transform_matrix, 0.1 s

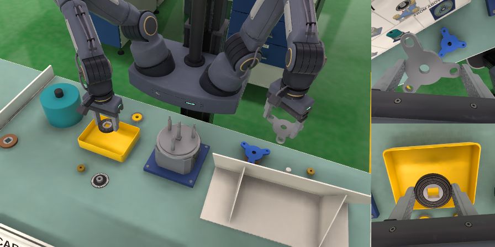R 463 -128 92, 0 0 -100, 0 -100 0, 55. L 372 387 228, 0 0 -100, -50 -86 0, 86. Base. Camera 1066 335 916, -64 -21 -74, -36 93 4
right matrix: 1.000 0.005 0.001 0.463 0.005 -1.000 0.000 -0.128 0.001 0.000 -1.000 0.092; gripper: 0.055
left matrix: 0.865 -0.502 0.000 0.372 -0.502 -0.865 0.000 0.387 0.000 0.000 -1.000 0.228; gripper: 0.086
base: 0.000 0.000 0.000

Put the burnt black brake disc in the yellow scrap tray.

right matrix: 1.000 0.005 0.000 0.463 0.005 -1.000 -0.001 -0.127 0.000 0.001 -1.000 0.060; gripper: 0.045
left matrix: 0.865 -0.502 0.000 0.372 -0.502 -0.865 0.002 0.387 -0.001 -0.002 -1.000 0.229; gripper: 0.076
